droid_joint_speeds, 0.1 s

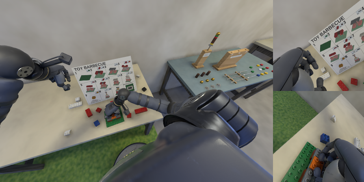R joints 14 26 -36 109 52 -73 -35, 406 -60 33, 0 0 -100, 24 97 0, 8, tips 18 30 106, 18 63 107, 7 44 63, -10 43 57, -22 42 51. L joints 70 22 -52 112 47 -104 52, 522 40 338, 0 0 -100, -97 26 0, 12, tips 18 -28 106, 17 -66 108, 6 -44 74, -10 -40 66, -22 -39 59. Torso joints 699. Base. Head -37 53. Camera 110 -44 662, 48 -36 -80, -60 -80 0

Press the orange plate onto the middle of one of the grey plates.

[0.00, 0.00, 0.00, -0.01, 0.00, 0.00, -0.01, 0.89, 0.000, 0.000, 0.000, 0.000, 0.000, 0.000, 0.000, 0.000, 0.000, 0.000, 0.000, 0.000, 0.000, 0.000, 0.000, 0.00, 0.00, 0.00, -0.01, 0.00, 0.01, -0.01, 0.88, 0.000, 0.000, 0.000, 0.000, 0.000, 0.000, 0.000, 0.000, 0.000, 0.000, 0.000, 0.000, 0.000, 0.000, 0.000, 0.001, 0.000, 0.000, 0.00, 0.00, 0.00]
